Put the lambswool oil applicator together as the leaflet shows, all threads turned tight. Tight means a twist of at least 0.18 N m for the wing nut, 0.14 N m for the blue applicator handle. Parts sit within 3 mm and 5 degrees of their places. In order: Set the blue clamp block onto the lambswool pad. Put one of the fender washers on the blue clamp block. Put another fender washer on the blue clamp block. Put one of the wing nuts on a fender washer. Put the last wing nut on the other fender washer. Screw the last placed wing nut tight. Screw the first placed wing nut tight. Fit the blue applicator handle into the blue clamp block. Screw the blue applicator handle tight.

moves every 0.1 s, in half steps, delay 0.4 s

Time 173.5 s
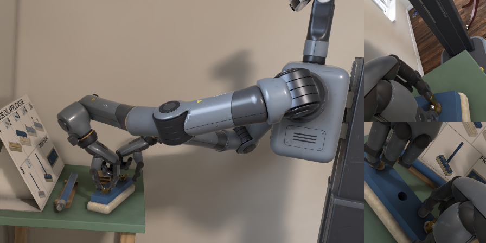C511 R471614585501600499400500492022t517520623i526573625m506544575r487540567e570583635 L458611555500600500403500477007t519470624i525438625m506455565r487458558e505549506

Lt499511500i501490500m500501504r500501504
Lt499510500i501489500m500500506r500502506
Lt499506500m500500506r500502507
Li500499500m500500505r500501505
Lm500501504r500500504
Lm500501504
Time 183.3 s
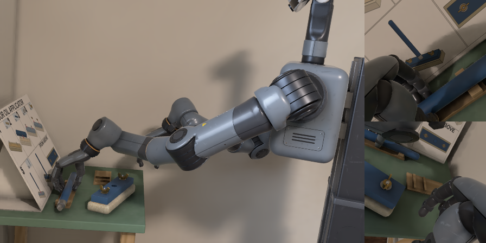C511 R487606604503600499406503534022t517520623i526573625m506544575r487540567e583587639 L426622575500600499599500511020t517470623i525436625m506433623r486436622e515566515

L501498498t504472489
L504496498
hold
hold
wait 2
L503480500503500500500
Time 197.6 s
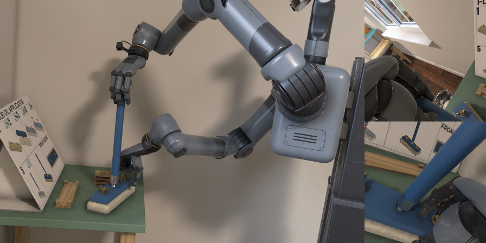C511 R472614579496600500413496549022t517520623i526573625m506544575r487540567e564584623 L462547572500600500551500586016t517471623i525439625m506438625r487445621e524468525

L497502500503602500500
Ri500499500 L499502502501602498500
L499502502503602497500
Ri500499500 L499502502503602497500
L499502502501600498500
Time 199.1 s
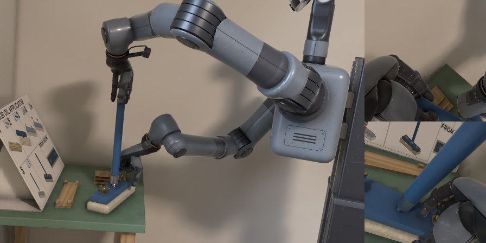C511 R472614579496600501413496549022t517520623i526573625m506544575r487540567e564584623 L463547572497600500477499403015t517471623i525440624m506439625r487445621e508494479

L496498502498604499500
L497498503497604500500
L497498503497578500500
L497496503497536500500
hold
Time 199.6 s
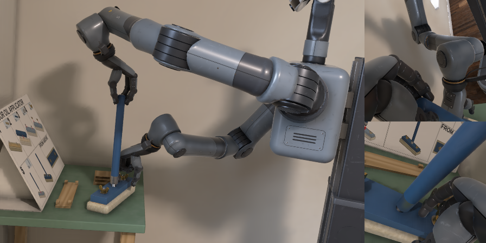C511 R472614579496600501413496549021t517520623i526572625m506544575r487540567e564584623 L463547571499600504407500463015t518471623i525440624m506439625r487445621e500506504

hold
L499496504i499509497e507474514
L501496508492498501500t500491498i500505499m500504499e512470523
L504494511489496501500t500501500i500499500m500499500
Ri500500501 L504494511490488499500r500499500e507488511
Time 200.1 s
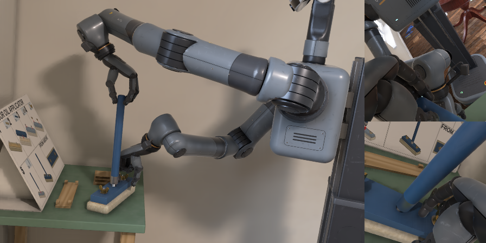C511 R472614579496600501413496549021t517520623i526572625m506544575r487540567e564584623 L463547571500600504400500497015t518471623i525439624m506439625r487445621e502506515

L501498508494474501500t500501500i500499500m500498500r500498500e501484490
Ri500501500 L497502503497442500500t500500499i500498500m500497500r500497500
L496502499497410500500t500501499i500497500m500496500r500496500
L495502496498392499500t499504499i501493500m500491499r499492499
L495502496500388500500i501493500m500493499r499488500
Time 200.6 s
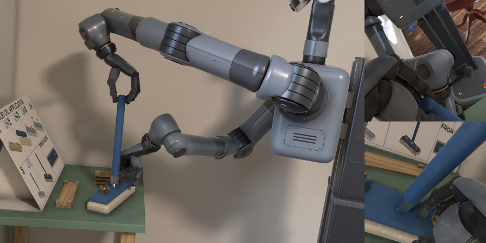C511 R472614579496600500413496549021t517520623i526572625m506544575r487540567e564584623 L464547573500600499401500487021t518475624i525438625m506438625r487444621e503501517

L497502497500390500500r499489500
L497502500500388500500t500499500m500499500
L494502501500392500500e547440425
Ri500500501 L494502498500394500500
L496502499500404500500e555422478
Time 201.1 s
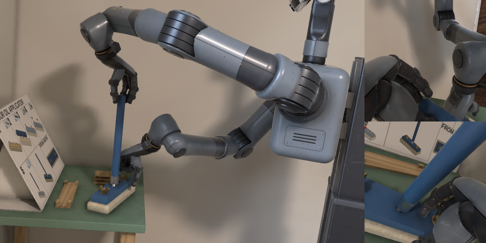C511 R472614579496600500413496549022t517520623i526573624m506544575r487540567e564584623 L463547573501600498452499412034t517480623i526430625m506429624r485431621e505495488

L496504499502414501500
Ri500500501 L496504499499418502500
L496504499499422502500e559408557
L494502498499422502500
L494502495496422502500
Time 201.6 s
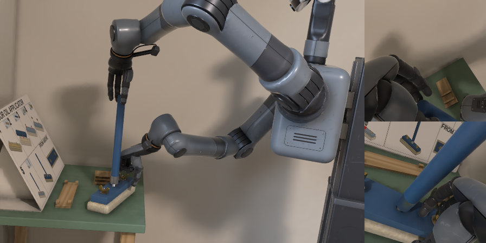C511 R472614579496600500413496549022t517520623i526573625m506544575r487540567e564585623 L463546573502600501540500409033t517478623i526429625m506429625r485429621e518477478

L493502496496416502500e526468556
L491502498497410503500e493502530
L491504498497400503500e467524527
L493502499499394502500e465526549
L494502501499392502500
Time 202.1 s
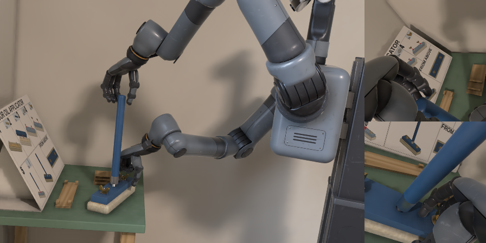C511 R472614579496600500413496549022t517520623i526573625m506544575r487540567e564584623 L464546572502600501591499459033t517478623i526429625m506429625r485429621e530459494

L496502502496390502500
L499502502494388501500e494522607
L497502500496390499500
L497502500497390500500
L497504500497388500500e488556586
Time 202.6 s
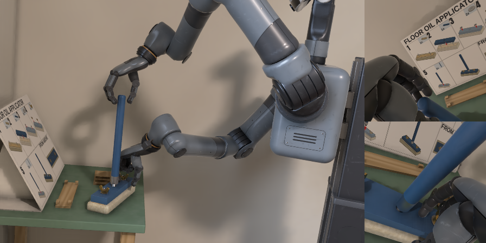C511 R472614579496600500413496549022t517520623i526573625m506544575r487540567e564584623 L463546572499600503585499552033t517478623i526429625m506429625r485429621e524464509

L497502503498390499500
L498502506498392499500e482570563
L496502502497426497500
L497502500498470499500
hold
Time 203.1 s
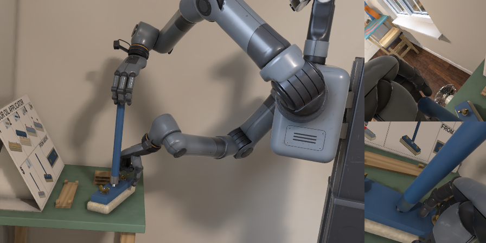C511 R472614579496600500413496549022t517520623i526573625m506544575r487540567e564584623 L464546572498600501499499600033t517478623i526429625m506429625r485429621e521476531

hold
L494502501t500499501i500502500m500502500r500502500
Lt500496501i500505500m500505500r500505500
L494504501t500495500m500505500r500505500
Lt500494500i500505500m500505500r500505500
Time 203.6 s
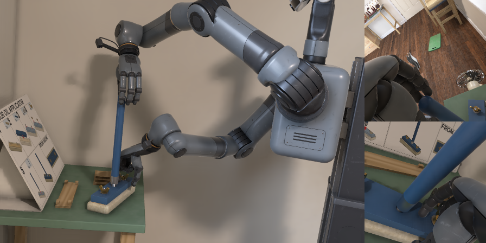C511 R472614579496600500413496549022t517520623i526573625m506544575r487540567e564584623 L464546572498600500467499594033t517478623i526429625m506429625r485429621e519482536

Lt500495500i500505500m500505500r500505500
Lt500496500i500505500m500505500r500505500
L494502501498502499500t500501500i500501500m500505500r500505500
Lm500505500r500505500
L496504502500502500500m500505500r500505500
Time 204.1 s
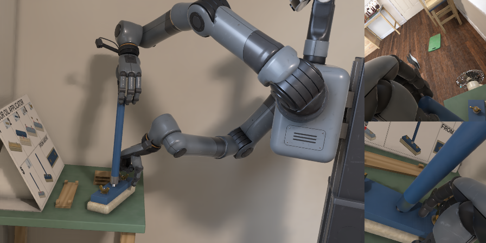C511 R472614579496600500413496549022t517520623i526573625m506544575r487540567e564584623 L464546572498600500467499594021t517473624i525435625m506435625r486436621e519482536

L497504500500506500500m500506500r500506500
L496502499500514500500t500493499i500504499m500501499r500503500
L493502499501544498500t501487497i499507498m500502498
L494502498501578498500t501486496i499508498
Ri500501500 L495502496500596500500t501486496i499509498
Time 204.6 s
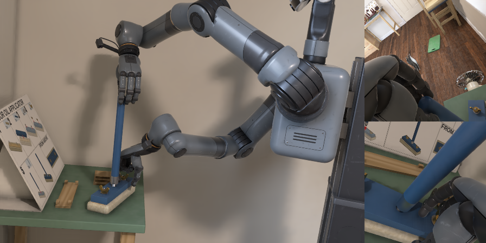C511 R472614579496600500413496549022t517520623i526573625m506544575r487540567e564584623 L464546572498600499470500595018t517474624i525436625m506442625r487444621e519482536

L494502495500602500500t501484495i499510497m500504498
L493502496501602498500t502483495i499511497
R502526501499500492500 L493502496501604498500t502481494i499512496m500505498
L493502496501602498500
Ri500500501 L493502496501602498500
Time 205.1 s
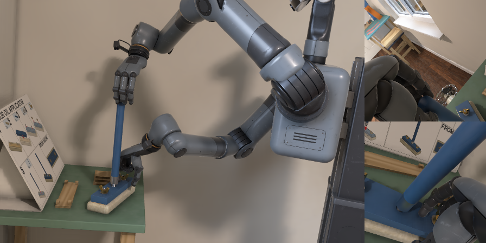C511 R472614579496600500413496549022t517520623i526573625m506544575r487540567e564584623 L464547571498600500537500593015t517471623i525437625m506442624r487445621e523470525

L493502499503600497500m500504498
L493502499503602497500
L493502499501600498500
L494502501501600498500
L493502502503602497500
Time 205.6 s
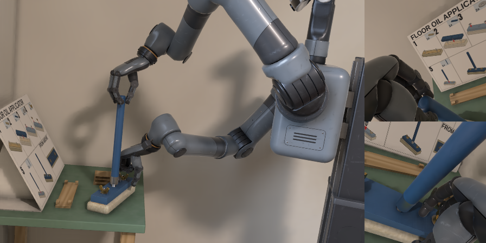C511 R472614579496600500413497549022t517520623i526573625m506544575r487540567e564584623 L463547571500600501597500523014t516470623i525437625m506443624r487445621e523464500

L493502502503604497500
L492500504503602497500
L492500504501600498500
L493500505500604500500
L496500505501606498500
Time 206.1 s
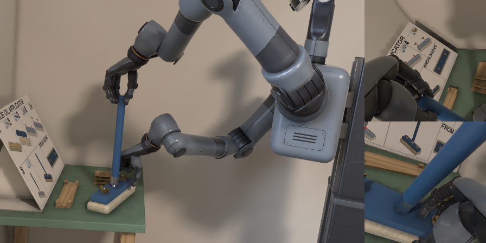C511 R472614579496600500413497549021t517520623i526572625m506544575r487540567e564584623 L463547571501600500575499434014t516470623i525436625m506442624r487445621e520473478

Ri500502501 L496500505501604498500
L498498506501604498500
L498498506500604500500
L498498506500604500500
L499498504498602499500
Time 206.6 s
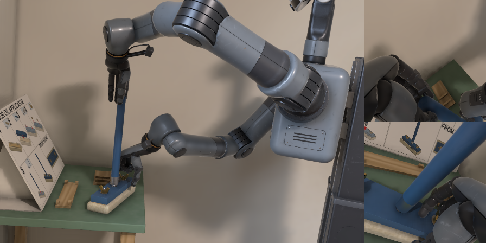C511 R472614579496600500413497549021t517520623i526572625m506544575r487540567e564584623 L462547572500600499491499400014t516470623i525436625m506442624r487445621e509493478

L499498504498602499500
L501498506497604500500
L502500504497602500500
L500496503497570500500
L499496502497530500500
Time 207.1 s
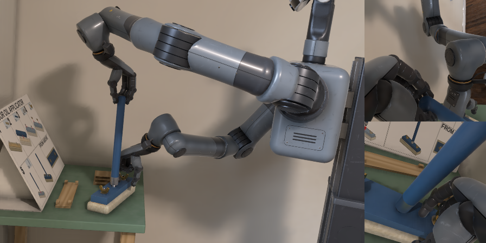C511 R472614579496600500413497549021t517520623i526572625m506544575r487540567e564584623 L462547572500600501414500450014t516470623i525436625m506443624r487445621e500505502

Ri500503501 L497496500
Ri500503502
Lt502483495i499511497
Lt501489497i499507498m500501499e507482511
Ri500504501 L500500500496498502500t500496499i500503499m500501500
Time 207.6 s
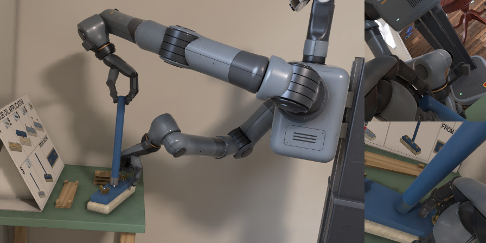C511 R472614579496600500413497549021t517520623i526572625m506544575r487540567e564584623 L463547572500600502400501498013t517470623i525436625m506443624r487445621e503504519

L501504498496496502500t500501500i500500499m500499500
L500504497497490500500i500499500r500499500
Ri500504500 L497504497497480500500t500500499i500498500m500498500r500497500
Ri500504500 L496506499497448500500t501500499i500497500m500497500r500497500
L494506501498412499500t501502499i500495500m500494500r499494500
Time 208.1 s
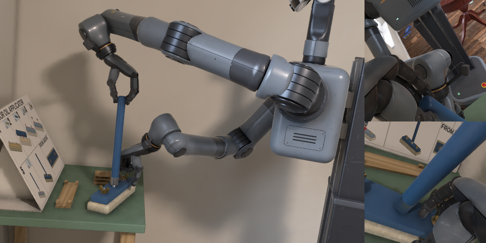C511 R472614579496600500413497549021t517520623i526572626m506544575r487540567e564584623 L464547572499600500400499497016t516472624i525436625m506443624r487445621e504501519

R503526500 L493504496498392499500t501505500i501494500m500489500r499489500
Ri500504501 L494502495500388500500t501505500m500490500r499491500e505492369
L496502499500388500500t501503501i500498500m500493501r499491500e520484376
L494504501500386500500t500499501
L493504499502390501500t500498500e543448416
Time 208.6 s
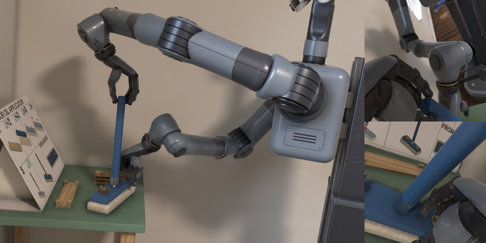C511 R472614579496600500413497549021t517520623i526573625m506544575r487540567e564584623 L463547573500600498418498443027t516477623i526431625m506436624r486438621e502499502

L494504498502396501500
L494502498503404500500e547432466
L496504499503412500500
L494504498500420500500
R502526501 L496504499499422502500e544428529
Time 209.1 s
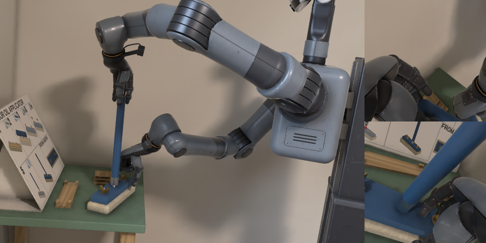C511 R472614578496600500413497549022t517520623i526573625m506544575r487540567e564585623 L463547572501600498504498400032t517478624i526429625m506429625r485429621e511489477

L494504501499422502500
Ri500502501 L496504499499422502500e518464531
L494504498499412502500e497492526
L491504498499398502500
L493504499499390502500
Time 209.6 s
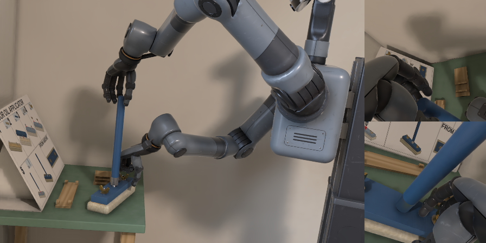C511 R472614578496600500413497549022t517520623i526573625m506544575r487540567e564585623 L463547572502600500572499430032t517478623i526429625m506429625r485429621e522470481

L495502503499388502500e502480601
L496504502496388502500
L496502499496388502500
L496504499497390500500e497516604
L497504500497390500500
